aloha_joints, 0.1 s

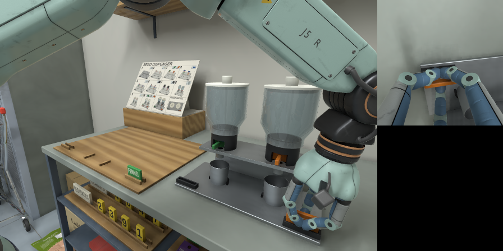R joints 50 49 70 16 62 -115, 397 -441 37, 5 16 -99, 54 83 16, 2, tips 0 -6 145, 5 3 146, -13 8 146. Torso joints 276. Base. Camera 18 -429 311, 80 54 -26, 56 -83 0
[0.872, 0.857, 1.228, 0.278, 1.075, -2.015, 0.01, 0.000, -0.006, 0.145, 0.005, 0.003, 0.146, -0.013, 0.008, 0.146, 0.276, 0.000, 0.000, 0.000]

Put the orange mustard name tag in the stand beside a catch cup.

[0.872, 0.858, 1.228, 0.278, 1.075, -2.014, 0.04, 0.000, 0.006, 0.138, -0.011, -0.006, 0.135, 0.004, -0.003, 0.136, 0.276, 0.000, 0.000, 0.000]
